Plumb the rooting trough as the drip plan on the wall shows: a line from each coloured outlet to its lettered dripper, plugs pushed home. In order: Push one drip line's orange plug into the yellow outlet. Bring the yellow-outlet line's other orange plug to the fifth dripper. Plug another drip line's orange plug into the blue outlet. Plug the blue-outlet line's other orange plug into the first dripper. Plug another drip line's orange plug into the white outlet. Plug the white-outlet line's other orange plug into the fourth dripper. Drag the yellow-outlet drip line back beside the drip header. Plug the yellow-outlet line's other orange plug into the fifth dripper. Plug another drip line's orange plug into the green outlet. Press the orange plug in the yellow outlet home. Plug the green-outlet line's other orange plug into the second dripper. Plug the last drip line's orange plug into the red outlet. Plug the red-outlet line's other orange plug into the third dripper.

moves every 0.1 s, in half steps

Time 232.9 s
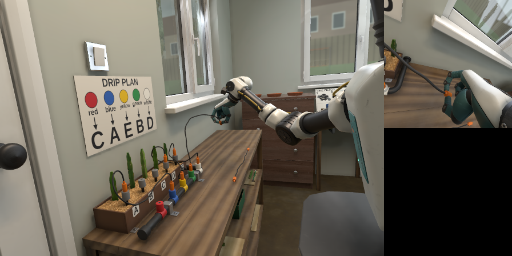C510 R533551531489599501436493576000t516535606i527555607m506546561r490544555l478542550e590545453

hold
hold
hold
hold
B499507500
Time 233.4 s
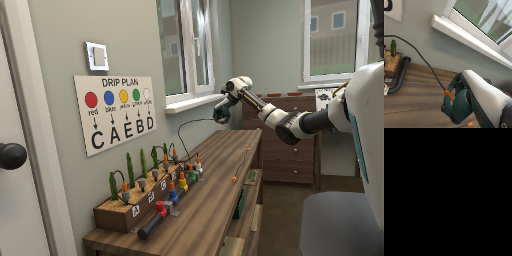C510 R533551531489599501436492576002t518534606i518557608m506546562r490543555l478542550e589545453

B497521500
B495537500
B494548500
B494554500
B494551500
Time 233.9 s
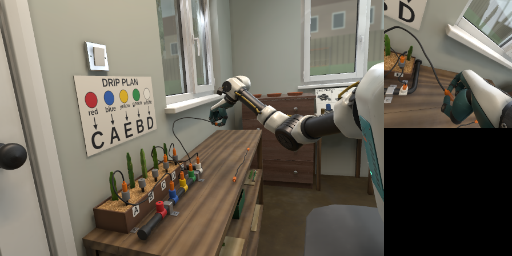C510 R526550512490599501436492576002t518534606i518557608m506546562r490543555l478542550e583546435

B495540500
B497524500
hold
hold
hold
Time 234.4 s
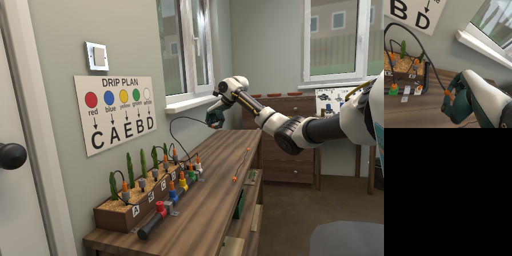C510 R522551503489599501436493576002t518534606i519557608m506546562r490543555l478542550e578545425

hold
hold
hold
hold
hold
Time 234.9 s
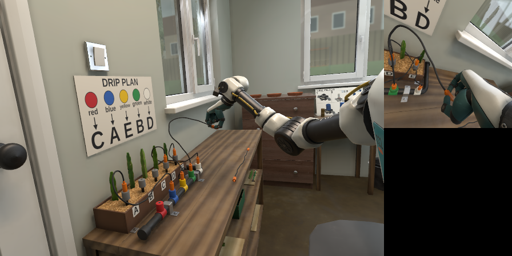C510 R522551502490599501436492576002t518534606i519557608m506546562r490543555l478542550e578545425

hold
hold
hold
hold
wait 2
R495494486498500504500
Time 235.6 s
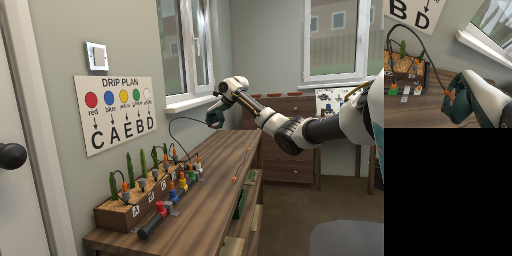C510 R522551502489599501436493576002t518534606i519557608m506546562r490543555l478542550e578545425

R487490473494502508500
R474486455487502515500
R465482440483502523500
R453478424479504529500t502511495m500499501
R446476414477504533500t502514493i503485490
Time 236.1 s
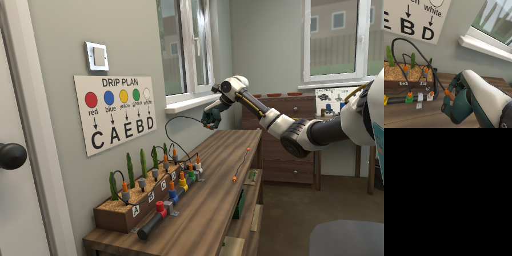C510 R515548492476597491438492578002t519534606i519557608m506545562r490543555l478542550e584548424

R440476405472504535500t502517491i504483488
R436480405472504535500t502519490i504481486
R432486409472504535500t502522488i505479484
R426492411474504535500t503524485i506477481
R422500414475502533500t502521488i505479484
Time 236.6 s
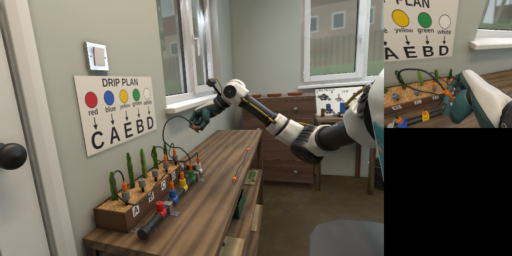C510 R498544470449582473444492582001t519535606i518557608m506545563r490543555l478542550e590554422

R418506418477502531500
R411516424479502529500t501517491i504483487m500501499r499501499l500500499
R409522430481504527500t500512494i503486491m500501498
R409528434481504525500t500510495i503488492m500501499
R407530436481504523500l500500501
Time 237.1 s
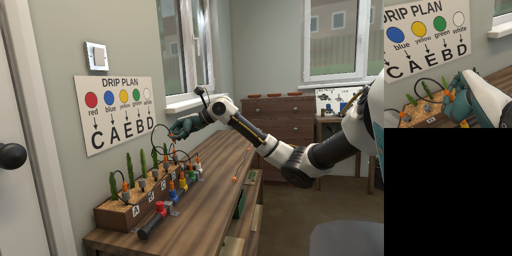C510 R478547453433564463447494585002t519534606i518557608m506546561r490544555l478542550e576568411

R407532436481504523500
R407532436483502523500m500499501r500500501
R415538440485502523500
R426544449487504519500
R448554464489504514500t501512495i503487491
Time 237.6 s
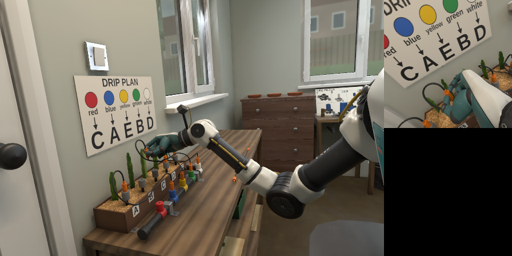C510 R454557438421543456450497587002t519534606i518557608m506545562r490544556l477542551e559579393

R469556479494502510500
R488546491t500513493i502487493
R496532496
R500516496498500500500i501487493
R500504496
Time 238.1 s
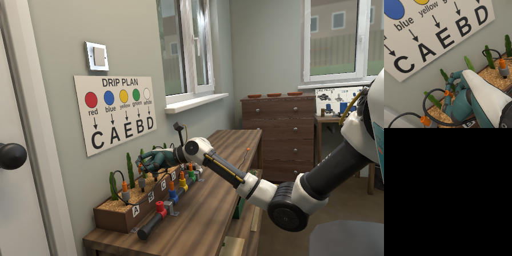C510 R450567435419538456451497587001t516535605i524556608m506545562r490544556l477542551e559582387

hold
hold
hold
hold
hold
R498500496490500496500
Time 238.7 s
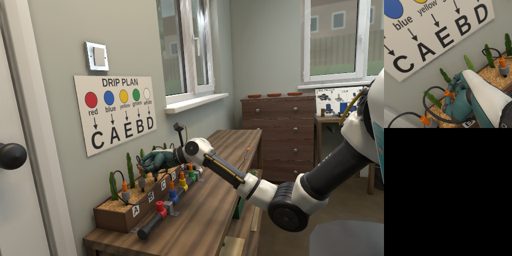C510 R450568435419538455451498587001t516535606i519557609m506545562r490544556l477542551e559582387

R494504496480500491500
R494510498482500491500
R498514498
R502516498498500498500
R502514496
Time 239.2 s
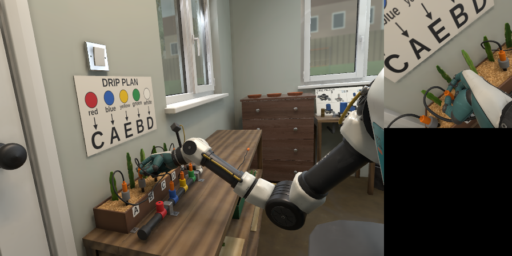C510 R449571435421537451451509587001t516535606i519557609m506545562r490544556l477542551e557582388

R502512496504500502500
R502514496508500504500t502514493i502485491
R502514496t503517491i503483489
Rt502519489i503481487
Rt503522487i504479484
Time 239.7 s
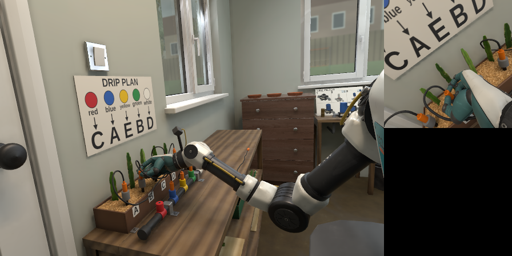C510 R449572435420537453451505587001t517535605i519557608m506545562r490544556l477542551e558583387

Rt504524485i505477482
Rt504526483i505475480
Ri506475480
hold
hold
R500512498506500502500
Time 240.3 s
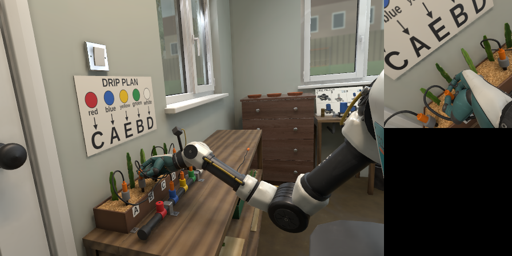C510 R449572435420537453451505587001t516535605i519557608m506545562r490544556l477542551e558583387

R502524498516500507500
R502534498522500511500
R504544500526500511500
R502546500520500509500t503526482
R502538500
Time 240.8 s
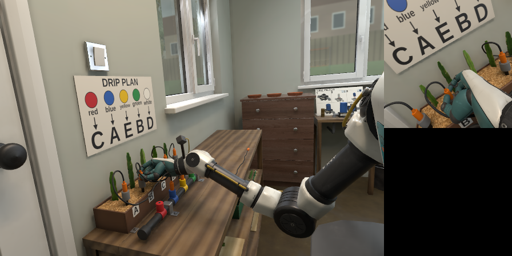C510 R449575435416536459451485586000t521536605i519557608m506545562r490544556l477542551e561585385

R502534498502500498500
hold
hold
R500514498500500498500
R500500496500500500500t500524485m500500501l501499500
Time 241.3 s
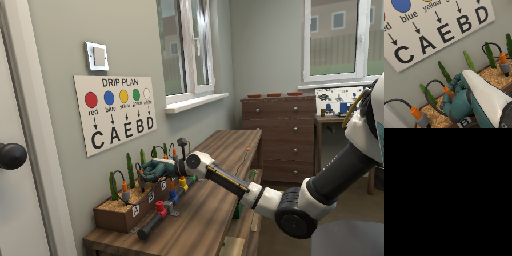C510 R449575435416536460451483586000t522537604i518557608m506545562r490544556l477542551e561585384

R500498496500500502500t499517491i504481487m500499503r500499502l501500501
Rt497503499i501496496m500498507r500499503l501498503
Rt496492502i499508499m500500508r500497508l501498507
Rt495490503i499510499m500501507r500498505l500498504
Rt495489503i499509500m500500502
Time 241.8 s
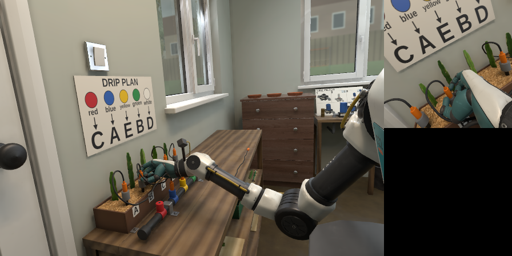C510 R449576435416536459451483586012t518528607i518566607m507544572r490541563l478540556e562586384

Rt498495500i500504500m500500502r500500502l500500502
Rt500500499m500499503
R504494498i500499500r500500502
R512486503r500500502l501500501
R524474509
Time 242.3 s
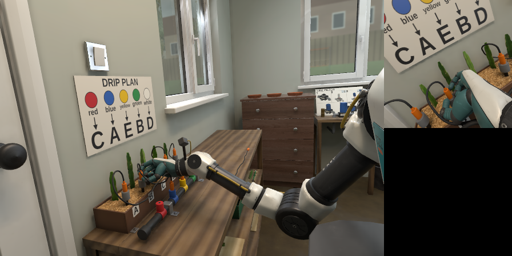C510 R450574436416535460452483586014t517527606i517567607m507543575r490541565l478540559e562586384

R545458520l501500501
R563448529502496498500
R584450540506490492500
R598458546513482487500
R608466551515478483500
